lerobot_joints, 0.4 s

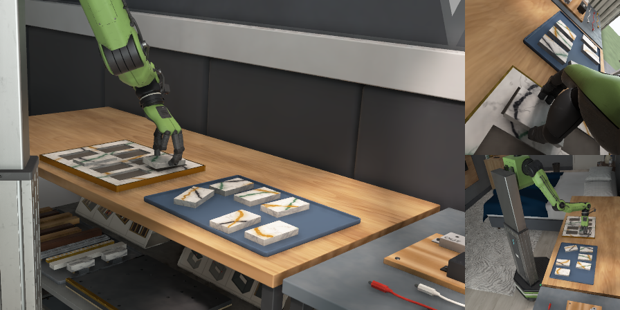R joints 13 22 61 -100 133, 362 -412 42, 4 9 -100, -80 -59 -8, 49, tips 15 15 124, 24 79 125, 6 79 125, -10 43 56. Torso joints 901. Base. Camera -1332 -276 518, 95 -18 -26, -17 -98 5
{"j1.pos": 12.5, "j2.pos": 21.6, "j3.pos": 61.1, "j4.pos": -99.7, "j5.pos": 132.7, "grip.pos": 51, "thumb_x.pos": 15.3, "thumb_y.pos": 14.6, "thumb_z.pos": 124.5, "index_x.pos": 23.5, "index_y.pos": 79.0, "index_z.pos": 125.5, "middle_x.pos": 6.5, "middle_y.pos": 79.0, "middle_z.pos": 125.1, "ring_x.pos": -9.9, "ring_y.pos": 43.0, "ring_z.pos": 55.7, "t1.pos": 901.4, "forward.pos": 0.0, "left.pos": 0.0, "turn_left.pos": 0.0}

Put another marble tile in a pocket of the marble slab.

{"j1.pos": 12.6, "j2.pos": 21.7, "j3.pos": 59.7, "j4.pos": -98.1, "j5.pos": 132.6, "grip.pos": 36, "thumb_x.pos": 19.2, "thumb_y.pos": 58.9, "thumb_z.pos": 109.3, "index_x.pos": 21.5, "index_y.pos": 55.2, "index_z.pos": 120.5, "middle_x.pos": 5.2, "middle_y.pos": 57.2, "middle_z.pos": 118.3, "ring_x.pos": -9.9, "ring_y.pos": 43.0, "ring_z.pos": 55.6, "t1.pos": 901.5, "forward.pos": 0.0, "left.pos": 0.0, "turn_left.pos": 0.0}
